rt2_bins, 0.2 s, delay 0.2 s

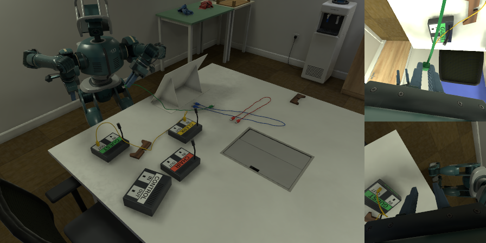R 460 -300 283, -35 0 -94, -94 0 35, 35. L 569 -37 319, -3 -70 -72, 100 -5 1, 14. Base. Camera 1744 -464 983, -67 44 -60, 54 84 0

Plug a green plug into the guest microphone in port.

0 128 128 128 128 128 128 174 122 136 127 140 127 107 237 128 128 128
